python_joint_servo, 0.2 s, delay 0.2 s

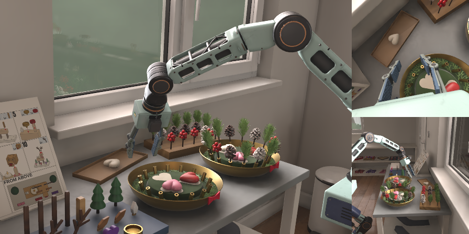R joints -40 44 -5 76 -28 51 80, 622 294 109, 41 -21 -89, -46 -89 0, 65. Torso joints 232. Base. Camera -306 1209 596, 63 -72 -28, -74 -67 6
arm.servo_j([-0.690, 0.767, -0.083, 1.329, -0.487, 0.886, 1.396])
arm.gripper.move(0.065)
torso.move(0.232)
base.move(0.000, 0.000, 0.000)

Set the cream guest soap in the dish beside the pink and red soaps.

arm.servo_j([-0.375, 0.756, 0.156, 1.361, -0.487, 0.627, 0.722])
